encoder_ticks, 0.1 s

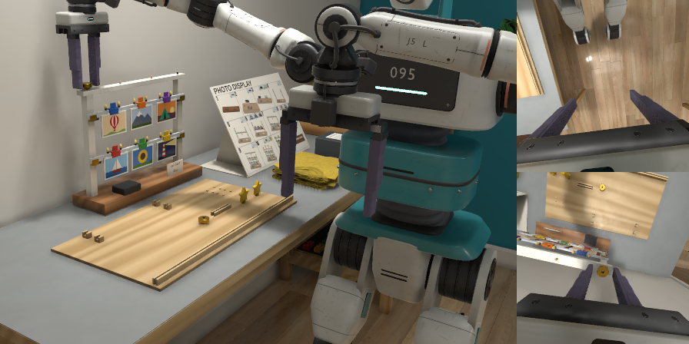R joints 12 111 -14 48 -74 103 -140, 238 -754 331, 0 -1 -100, 100 8 0, 48. L joints 103 11 -86 85 103 -97 76, 440 -5 262, 0 0 -100, 0 100 0, 128. Torso joints 343. Base. Camera 1202 332 574, -81 -49 -31, -53 85 3
2189,3312,1890,2593,1203,3216,455,48,3222,2169,1068,3020,3215,942,2914,128,343,0,0,2048

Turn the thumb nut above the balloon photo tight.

2206,3309,1885,2604,1190,3217,309,48,3222,2169,1068,3021,3215,942,2914,128,343,0,0,2048
